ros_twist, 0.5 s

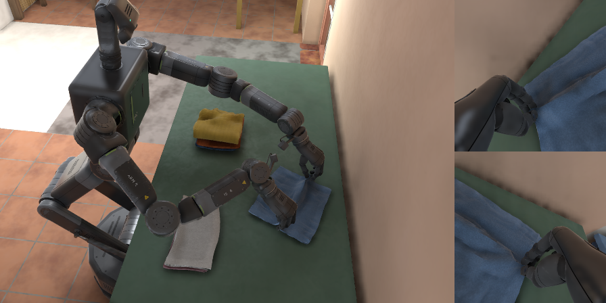R 613 -244 838, 1 3 -100, 93 -37 0, 0, tips 16 37 125, 22 51 126, 8 52 126, -13 47 122, -28 49 110. L 699 -37 843, -1 -3 -100, -93 38 0, 0, tips 16 -45 121, 20 -60 125, 5 -54 124, -12 -51 121, -28 -54 109. Base. Camera 513 -1055 1878, -8 73 -68, 99 13 2

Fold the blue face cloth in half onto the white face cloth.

right_twist: {linear: {x: -0.004, y: 0.009, z: 0.099}, angular: {x: -0.02, y: 0.02, z: 0.08}}
right_gripper: {position: 0.000}
right_thumb: {thumb_x: 0.000, thumb_y: 0.000, thumb_z: 0.000}
right_index: {index_x: 0.000, index_y: 0.000, index_z: 0.000}
right_middle: {middle_x: 0.000, middle_y: 0.000, middle_z: 0.000}
right_ring: {ring_x: 0.000, ring_y: 0.000, ring_z: 0.000}
right_little: {little_x: 0.000, little_y: 0.000, little_z: 0.000}
left_twist: {linear: {x: -0.026, y: 0.015, z: 0.100}, angular: {x: 0.02, y: 0.01, z: 0.10}}
left_gripper: {position: 0.000}
left_thumb: {thumb_x: 0.000, thumb_y: 0.000, thumb_z: 0.000}
left_index: {index_x: 0.000, index_y: 0.000, index_z: 0.000}
left_middle: {middle_x: 0.000, middle_y: 0.000, middle_z: 0.000}
left_ring: {ring_x: 0.000, ring_y: 0.000, ring_z: 0.000}
left_little: {little_x: 0.000, little_y: 0.000, little_z: 0.000}
cmd_vel: {linear: {x: 0.000, y: 0.000}, angular: {z: 0.000}}
